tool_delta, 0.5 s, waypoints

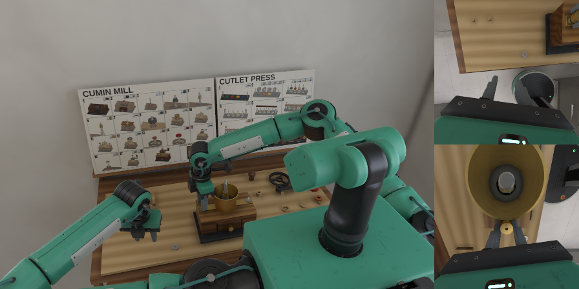R -49 811 858, 0 100 0, 40 0 -92, 27. L -209 768 673, 1 97 25, 100 0 -3, 40. Camera 932, 0 55 84, 100 0 0

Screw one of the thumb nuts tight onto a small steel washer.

R500500500500500500515 L500500500
